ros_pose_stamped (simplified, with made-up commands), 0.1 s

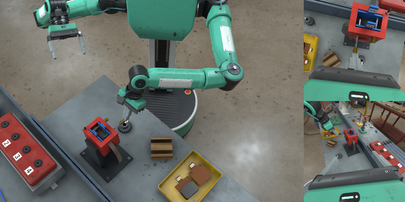R 438 -356 377, 77 35 -53, 53 -82 22, 110. L 637 -97 234, 32 -25 -91, -61 -80 1, 0. Base. Camera 1219 78 1228, -56 -6 -83, -11 99 0
right_pose: {position: {x: 0.4383, y: -0.3561, z: 0.3770}, orientation: {x: -0.821, y: -0.299, z: -0.484, w: 0.040}}
right_gripper: {position: 0.1100}
left_pose: {position: {x: 0.6371, y: -0.0970, z: 0.2336}, orientation: {x: 0.927, y: -0.312, z: 0.194, w: 0.071}}
left_gripper: {position: 0.0000}
base: {forward: 0.0000, left: 0.0000, turn_left: 0.000}

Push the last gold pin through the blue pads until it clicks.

right_pose: {position: {x: 0.4401, y: -0.3569, z: 0.3759}, orientation: {x: -0.822, y: -0.298, z: -0.483, w: 0.041}}
left_pose: {position: {x: 0.6626, y: -0.1136, z: 0.2338}, orientation: {x: 0.926, y: -0.311, z: 0.201, w: 0.073}}
base: {forward: -0.0002, left: 0.0002, turn_left: 0.000}
